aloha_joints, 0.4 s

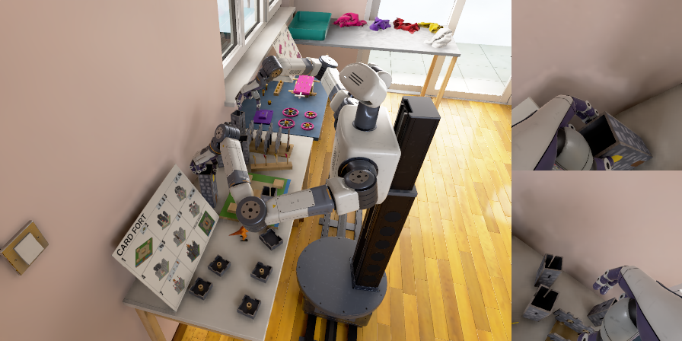R joints 114 75 -92 118 77 -81 50, 504 -342 272, 0 1 -100, 99 -12 0, 69, tips 15 5 125, 24 89 126, 7 89 125, -10 41 66, -22 39 59. L joints 76 16 -65 90 41 -95 62, 629 19 176, 0 0 -100, -100 -4 0, 49, tips 15 -14 124, 23 -78 125, 7 -78 125, -10 -40 62, -21 -40 56. Torso joints 557. Base. Camera 276 1000 1060, 11 -75 -65, -99 -13 -2
[1.322, 0.280, -1.129, 1.568, 0.711, -1.661, 1.083, 0.51, 0.015, -0.014, 0.124, 0.023, -0.078, 0.125, 0.007, -0.078, 0.125, -0.010, -0.040, 0.062, -0.021, -0.040, 0.056, 1.985, 1.314, -1.614, 2.062, 1.346, -1.416, 0.875, 0.72, 0.015, 0.005, 0.125, 0.024, 0.089, 0.126, 0.007, 0.089, 0.125, -0.010, 0.041, 0.066, -0.022, 0.039, 0.059, 0.557, 0.000, 0.000, 0.000]

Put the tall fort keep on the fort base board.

[1.345, 0.275, -1.114, 1.568, 0.727, -1.687, 1.076, 0.36, 0.015, -0.022, 0.124, 0.023, -0.074, 0.125, 0.006, -0.073, 0.124, -0.009, -0.040, 0.057, -0.021, -0.041, 0.053, 1.986, 1.315, -1.614, 2.063, 1.346, -1.416, 0.875, 0.72, 0.015, 0.006, 0.124, 0.024, 0.089, 0.126, 0.007, 0.089, 0.125, -0.010, 0.041, 0.065, -0.021, 0.040, 0.059, 0.557, 0.000, 0.000, 0.000]
